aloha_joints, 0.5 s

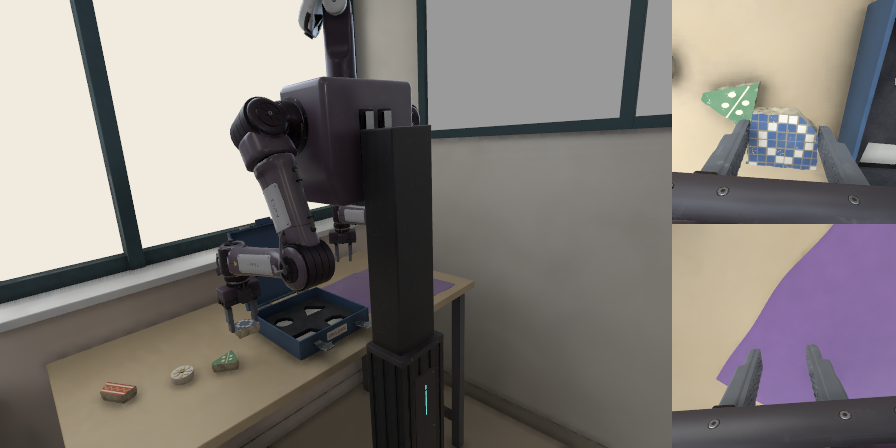R joints 10 1 13 79 27 -88 5, 481 -345 107, 0 0 -100, -71 -71 0, 41. L joints -29 0 6 114 -32 -85 27, 294 221 108, 0 0 -100, 0 -100 0, 62. Torso joints 937. Base. Camera -636 640 612, 74 -63 -23, -66 -75 -7
[-0.502, 0.004, 0.098, 1.996, -0.553, -1.478, 0.465, 0.56, 0.175, 0.022, 0.218, 1.372, 0.470, -1.537, 0.096, 0.37, 0.937, 0.000, 0.000, 0.000]

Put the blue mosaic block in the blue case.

[-0.411, 0.251, -0.461, 1.979, -0.324, -1.492, 0.840, 0.45, 0.176, 0.022, 0.219, 1.370, 0.470, -1.536, 0.096, 0.37, 0.937, 0.000, 0.000, 0.000]
